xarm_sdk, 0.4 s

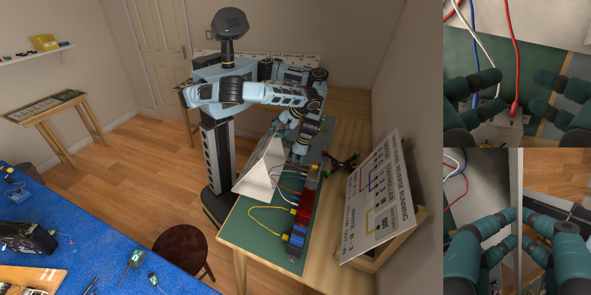R 372 5 249, -50 -26 -83, -73 -38 56, 0, tips 19 -6 130, 19 6 130, -19 6 130, -19 -6 130. L 445 83 69, -13 -12 -98, -62 79 -1, 27, tips 19 21 109, 19 -21 109, -19 -20 109, -19 21 109. Base. Camera 888 -617 800, -66 42 -62, 59 80 -8
right.set_servo_cartesian([371.5, 5.2, 249.3, 145.7, -0.1, -62.6])
right.set_gripper_position(0)
right.move_thumb(18.7, -5.8, 129.9)
right.move_index(18.6, 6.0, 130.0)
right.move_middle(-18.6, 6.1, 130.0)
right.move_ring(-18.6, -5.8, 129.6)
left.set_servo_cartesian([445.5, 82.8, 68.9, -179.3, -10.1, -142.1])
left.set_gripper_position(204)
left.move_thumb(18.6, 21.5, 108.9)
left.move_index(18.6, -21.5, 109.1)
left.move_middle(-18.6, -20.4, 109.2)
left.move_ring(-18.6, 20.6, 109.3)
base.move(0.0, 0.0, 0.0)

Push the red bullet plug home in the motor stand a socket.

right.set_servo_cartesian([371.4, 5.4, 250.2, 145.5, -0.1, -62.6])
right.move_thumb(19.1, 22.1, 110.9)
right.move_index(18.6, -36.0, 88.0)
right.move_middle(-18.6, -34.8, 91.0)
right.move_ring(-18.6, 33.3, 95.6)
left.set_servo_cartesian([461.5, 101.7, 69.4, -179.9, -6.3, -154.2])
left.set_gripper_position(129)
left.move_thumb(18.6, 16.6, 108.1)
left.move_index(18.6, -15.3, 107.0)
left.move_middle(-18.6, -15.1, 107.2)
left.move_ring(-18.6, 14.8, 107.3)
base.move(-0.1, -0.1, 0.0)
